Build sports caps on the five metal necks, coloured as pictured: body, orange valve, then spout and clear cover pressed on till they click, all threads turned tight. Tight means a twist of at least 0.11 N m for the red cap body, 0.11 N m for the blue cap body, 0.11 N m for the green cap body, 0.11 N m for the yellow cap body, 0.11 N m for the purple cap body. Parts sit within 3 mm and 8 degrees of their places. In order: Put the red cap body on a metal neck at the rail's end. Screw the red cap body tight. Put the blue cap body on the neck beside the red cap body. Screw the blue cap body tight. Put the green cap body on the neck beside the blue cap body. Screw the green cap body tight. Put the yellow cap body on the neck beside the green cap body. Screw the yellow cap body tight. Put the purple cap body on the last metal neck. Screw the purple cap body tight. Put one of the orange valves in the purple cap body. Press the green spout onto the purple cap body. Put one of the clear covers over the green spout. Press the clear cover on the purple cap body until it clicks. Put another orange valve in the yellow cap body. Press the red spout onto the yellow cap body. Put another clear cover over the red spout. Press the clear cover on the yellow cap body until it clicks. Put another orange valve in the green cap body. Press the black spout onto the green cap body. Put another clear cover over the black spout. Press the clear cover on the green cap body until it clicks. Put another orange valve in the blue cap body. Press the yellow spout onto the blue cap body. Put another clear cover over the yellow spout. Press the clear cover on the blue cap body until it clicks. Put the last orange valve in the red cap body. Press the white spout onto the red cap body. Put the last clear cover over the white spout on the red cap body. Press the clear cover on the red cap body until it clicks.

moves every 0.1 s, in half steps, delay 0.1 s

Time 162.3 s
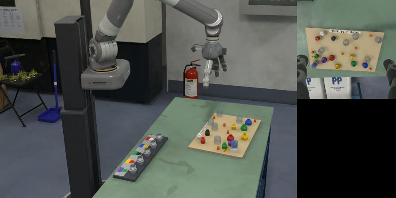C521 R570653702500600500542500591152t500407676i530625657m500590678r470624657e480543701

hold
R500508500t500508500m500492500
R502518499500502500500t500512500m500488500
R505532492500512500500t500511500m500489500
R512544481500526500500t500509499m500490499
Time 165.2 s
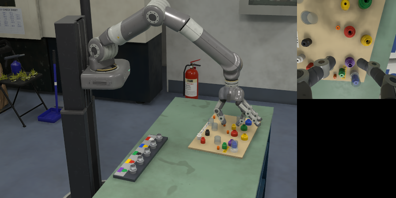C521 R589695672503600498593496464043t500465676i530623658m500532678r470624657e506571691

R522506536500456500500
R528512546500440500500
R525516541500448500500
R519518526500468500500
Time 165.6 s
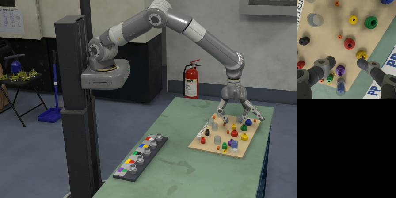C521 R594697679504600500600496498043t500465676i530623659m500532678r470624657e508573692

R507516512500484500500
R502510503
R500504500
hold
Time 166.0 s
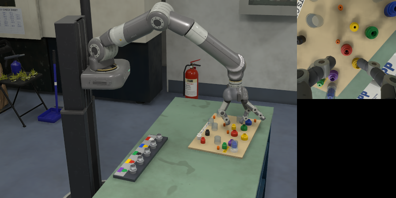C521 R595700682503600500600497509043t500465676i530623659m500532678r470624657e511577692

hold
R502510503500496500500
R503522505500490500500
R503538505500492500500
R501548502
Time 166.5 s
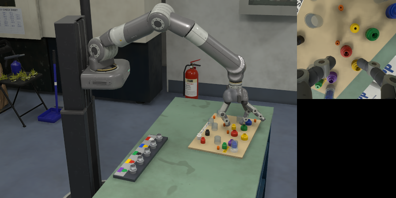C521 R596702682503600500599497513043t500465676i530623659m500532678r470624657e512578692

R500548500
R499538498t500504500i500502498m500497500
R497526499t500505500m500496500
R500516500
